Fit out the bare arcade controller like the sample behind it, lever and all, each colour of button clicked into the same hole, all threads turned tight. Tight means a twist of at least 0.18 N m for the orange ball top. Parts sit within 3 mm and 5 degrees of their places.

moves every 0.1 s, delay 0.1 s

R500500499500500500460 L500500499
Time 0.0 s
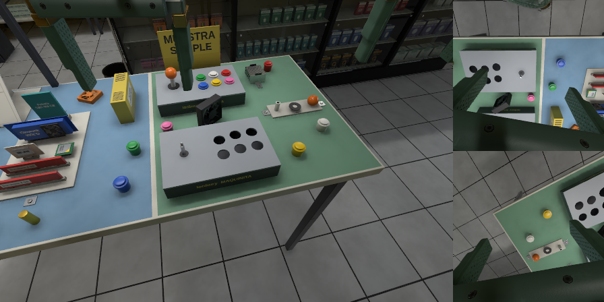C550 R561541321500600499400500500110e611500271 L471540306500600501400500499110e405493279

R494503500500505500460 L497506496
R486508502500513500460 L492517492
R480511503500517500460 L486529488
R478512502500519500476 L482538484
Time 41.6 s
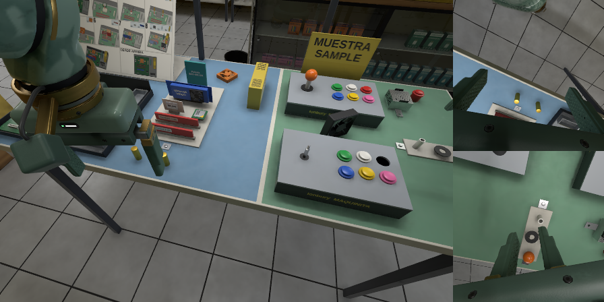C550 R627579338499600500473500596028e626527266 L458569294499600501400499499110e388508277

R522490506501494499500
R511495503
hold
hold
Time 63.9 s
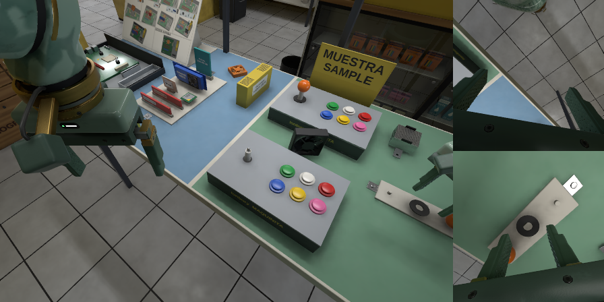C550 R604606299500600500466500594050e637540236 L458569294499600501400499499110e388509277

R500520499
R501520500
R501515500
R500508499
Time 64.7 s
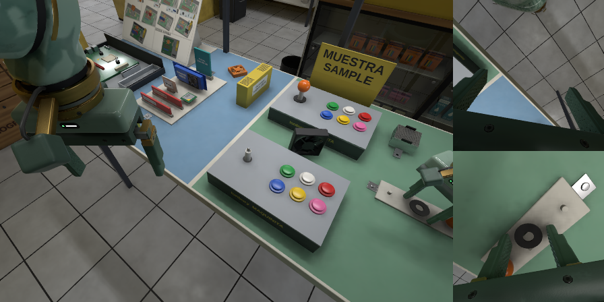C550 R604615299500600500466500594050e637541237 L458569294499600501400499499110e388509277

hold
hold
hold
R499497500
R496487500
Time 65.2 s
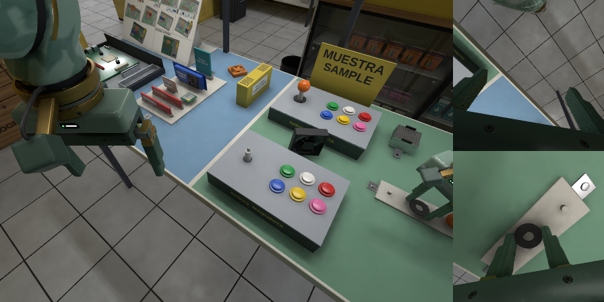C550 R604615299500600500466500594036e637541237 L458569294499600501400499499110e388509277

R491477502
R476474506
R461476511
R453481514e491492540
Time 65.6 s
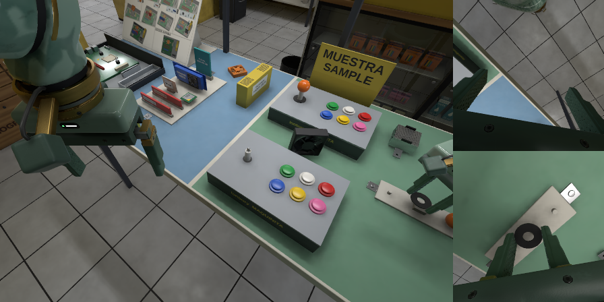C550 R597605301500600500466500594036e636539244 L458569294499600501400499499110e388509278

R450486514
R450488514
R450490513
R450491514
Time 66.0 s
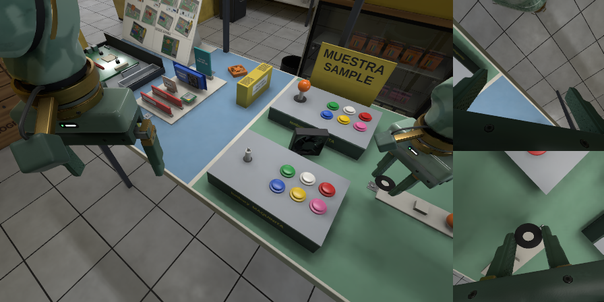C550 R575599307501600500466500594036e629536263 L458569294499600501400499499110e389508277

R449492515
R449493515
R449493514
R449493514
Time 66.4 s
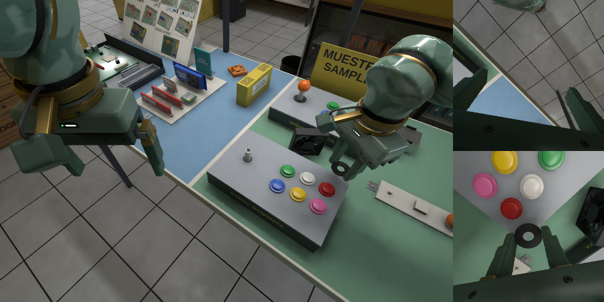C550 R553596313501600500466500594036e614534282 L458569294499600501400499499110e389508277

R450493514
R449493514500500501500
R449493515
R451494515
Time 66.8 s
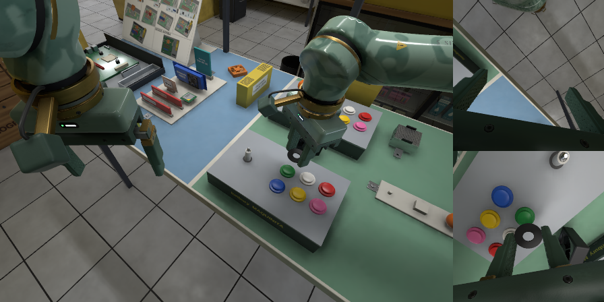C550 R530593320501600499466501594036e595533296 L458569294499600501400499499110e389508277

R454497514
R466502510
R479506506
R491505503
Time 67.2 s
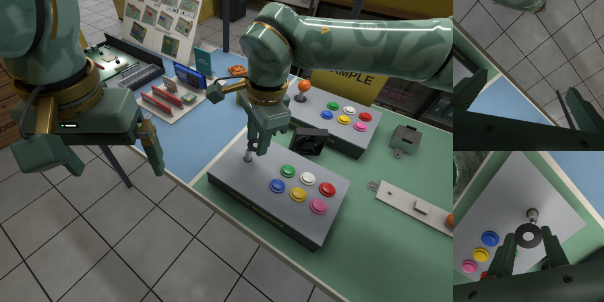C550 R513593325501600500466501594036e580533302 L458569294499600501400499499110e389508277

hold
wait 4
R501500500
hold
hold
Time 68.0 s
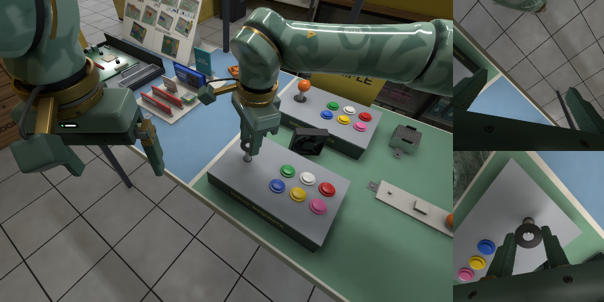C550 R512594325500600500466500594036e580534302 L458569294499600501400499499110e388508277

hold
R501504500
R501508500
R500508499
R500507499
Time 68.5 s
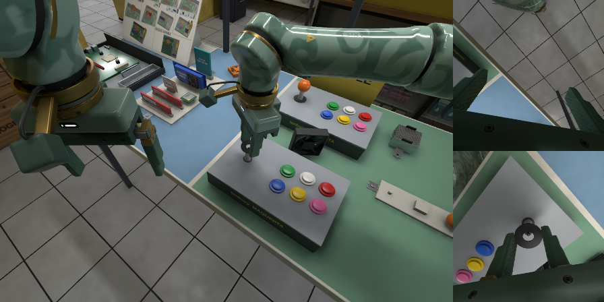C550 R512596326500600500466500594036e580535302 L458569294499600501400499499110e388508277

R500506499
R500505500
hold
hold
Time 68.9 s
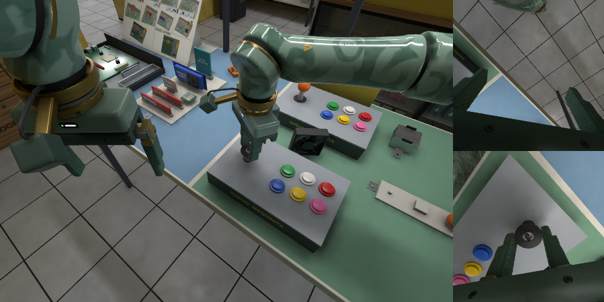C550 R512598326500600500466500594036e580537302 L458569294499600501400499499110e389508277

hold
hold
R500500501
hold
R499500499
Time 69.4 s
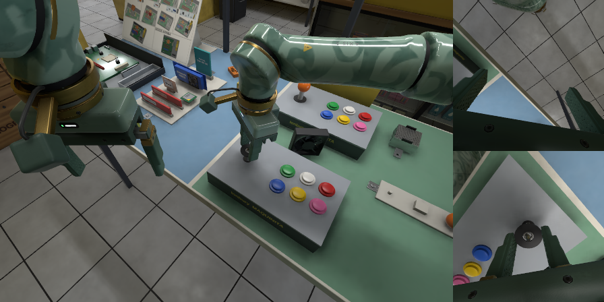C550 R512599326500600500466500594036e580537302 L458569294499600501400499499110e389508277

hold
R500500498
R501499498
R502499498
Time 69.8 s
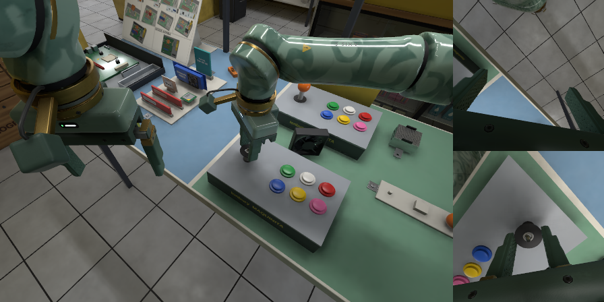C550 R512599325500600500466500594036e580537302 L458569294499600501400499499110e389508277

R502499499
R501500500
R501500501
R500500501
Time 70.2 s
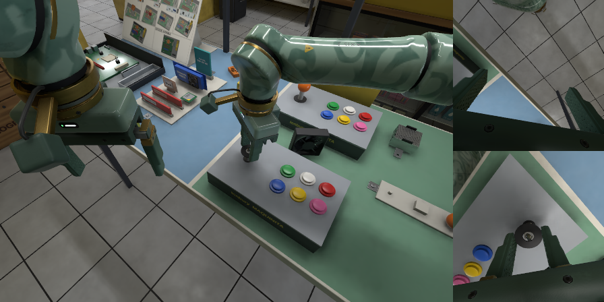C550 R512599325500600500466500594036e580537302 L458569294499600501400499499110e389508277

hold
R500500499
hold
hold
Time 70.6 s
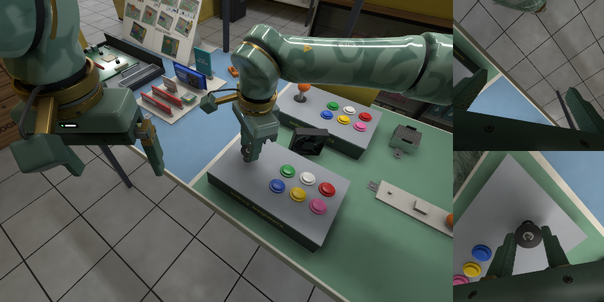C550 R512599325500600500466500594036e580537302 L458569294499600501400499499110e389508277

R500501499
R500504499
R500507500
R500510500
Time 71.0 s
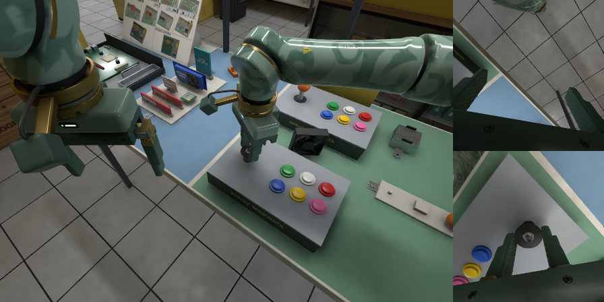C550 R512600325500600500466500594036e580538302 L458569294499600501400499499110e389508277

R500510500
R500509500
R500506499
R500503499
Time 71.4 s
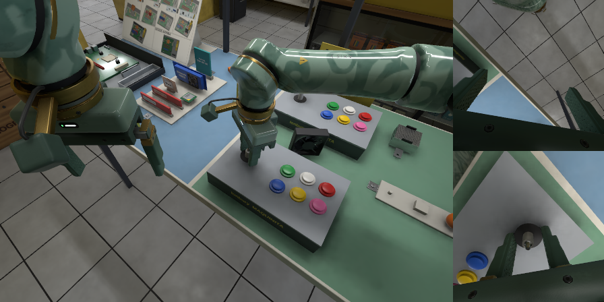C550 R512604325500600500466500594036e580540302 L458569294499600501400499499110e389508277

hold
R500500500
hold
hold
R500499499500500500510
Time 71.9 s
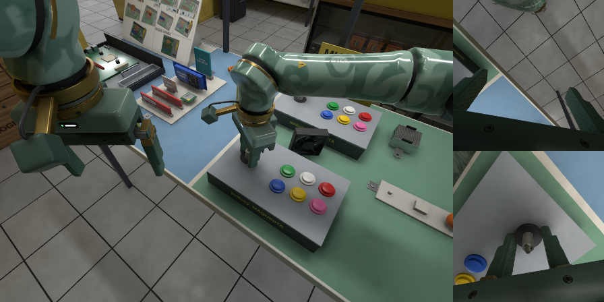C550 R512605325500600500466500594036e580540302 L458569294499600501400499499110e389508277

hold
hold
R501500500
R501498500
R500488499
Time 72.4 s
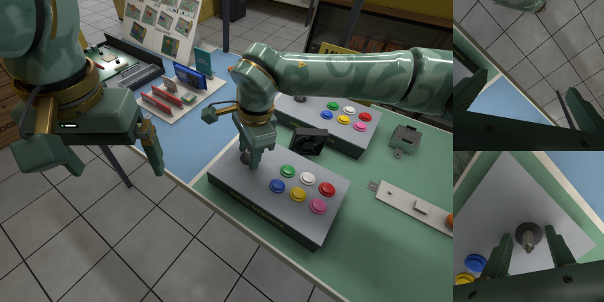C550 R512605325500600500466500594046e580540302 L458569294499600501400499499110e389508277

R501476499500500500503
R508470497
R517470494
R531482489
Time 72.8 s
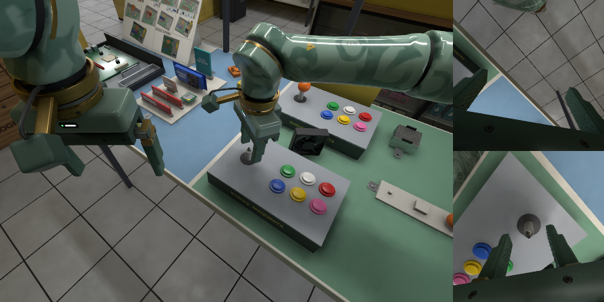C550 R515595325500600500466500594049e584533300 L458569294500600501400500499110e389508277

R543496485
R549504483e545504478
R550506483e545507474
R550507483
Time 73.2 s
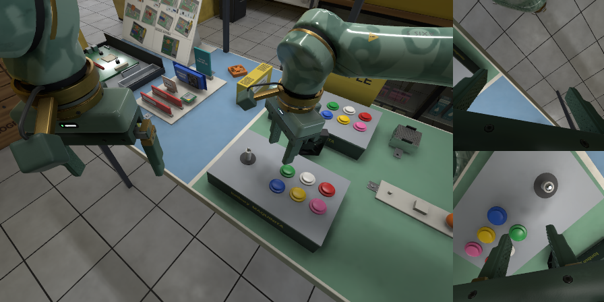C550 R533593319500600500466500594049e603534291 L458569294500600501400500499110e388509277

R550508483
R550507483
R550507483
R550507483
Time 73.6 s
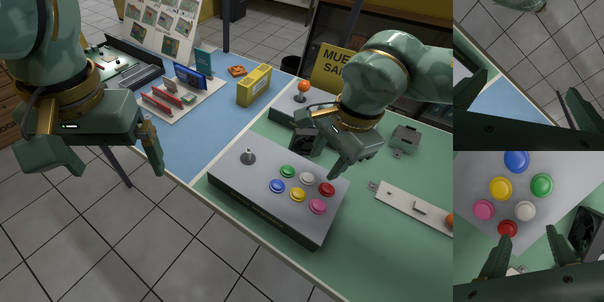C550 R555596311500600500466500594049e621535275 L458570294500600501400500499110e388509277

R550507483
R550507483
R550507483
R550507483
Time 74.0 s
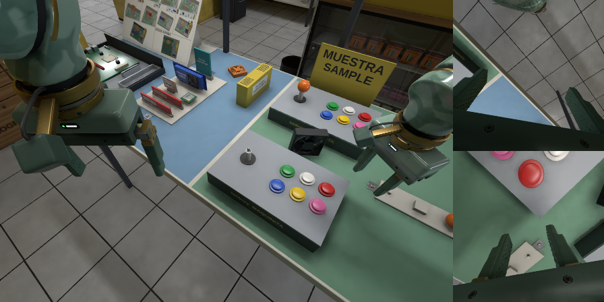C550 R577599304499600500466500594049e633537255 L458570294500600501400500499110e388509277

R550507483
R549507483500500499500
R550507483
R549507484
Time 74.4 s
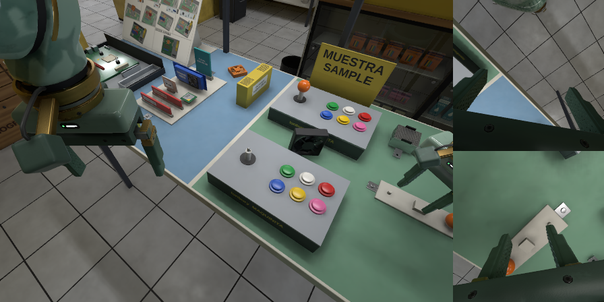C550 R598602297500600500466500594049e638539234 L458569294500600501400500499110e388509277

R546506485
R535505488
R524503492e499503483
R513501496e500503492
